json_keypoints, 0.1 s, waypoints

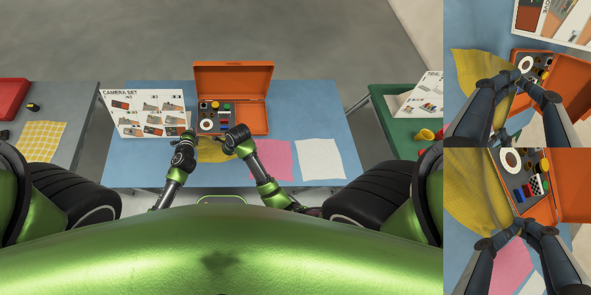R 439 -39 174, 62 -1 -79, 74 -32 59, 0, tips 0 -3 146, 12 2 146, -12 6 148. L 452 138 174, 55 -7 -83, 83 10 55, 0, tips 0 6 146, 12 -2 147, -12 -4 148. Base. Head 0 69. Camera 88 0 953, 36 0 -93, 0 -100 0
{"right": {"points": [365.0, -37.9, 268.0, 431.8, -36.0, 167.9, 446.7, -42.4, 179.7], "thumb": [0.0, -3.1, 145.7], "index": [11.5, 2.1, 146.1], "middle": [-11.5, 5.5, 148.3]}, "left": {"points": [385.9, 147.0, 273.8, 460.8, 139.4, 179.8, 444.1, 137.4, 168.8], "thumb": [0.0, 5.7, 145.7], "index": [11.5, -2.3, 146.9], "middle": [-11.5, -4.1, 147.9]}, "base": [0.0, 0.0, 0.000], "head": [0.000, 1.199]}

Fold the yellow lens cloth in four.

{"right": {"points": [366.9, -34.4, 268.5, 433.3, -32.5, 168.1, 447.9, -39.8, 179.6], "thumb": [0.0, 11.0, 138.5], "index": [11.5, -8.3, 142.3], "middle": [-11.5, -8.2, 141.9]}, "left": {"points": [387.2, 151.4, 273.8, 462.1, 143.8, 179.8, 445.4, 141.7, 168.9], "thumb": [0.0, -8.3, 138.6], "index": [11.5, 8.5, 141.6], "middle": [-11.5, 9.3, 141.2]}, "base": [0.3, -0.1, 0.000], "head": [0.000, 1.197]}
